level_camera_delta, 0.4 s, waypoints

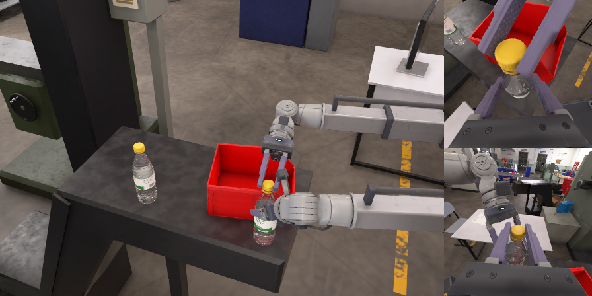R 120 717 743, -28 32 -91, -96 0 29, 31. L 121 813 745, -23 72 65, 94 0 33, 64. Camera 936, 0 63 78, 100 0 0

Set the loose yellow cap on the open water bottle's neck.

R499502499501538500494 L501499500500462500490
